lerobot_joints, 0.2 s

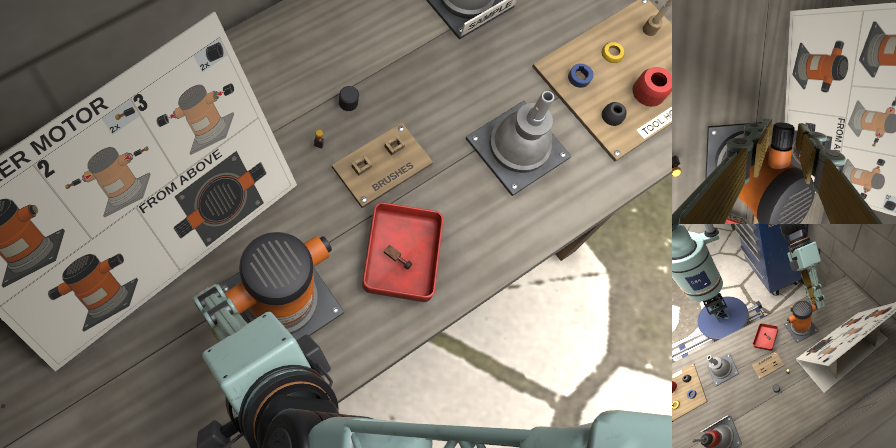R joints -41 39 114 78 -26 46, 778 457 138, 65 0 -76, 76 1 65, 37. Torso joints 148. Base. Camera 536 493 1059, 27 -22 -94, -55 -83 4
{"j1.pos": -41.1, "j2.pos": 39.1, "j3.pos": 113.8, "j4.pos": 78.2, "j5.pos": -26.1, "j6.pos": 46.1, "grip.pos": 21, "t1.pos": 148.4, "forward.pos": 0.0, "left.pos": 0.0, "turn_left.pos": 0.0}

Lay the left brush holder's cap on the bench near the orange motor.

{"j1.pos": -44.5, "j2.pos": 41.4, "j3.pos": 113.5, "j4.pos": 78.3, "j5.pos": -35.7, "j6.pos": 49.7, "grip.pos": 21, "t1.pos": 148.3, "forward.pos": 0.0, "left.pos": 0.2, "turn_left.pos": 0.0}
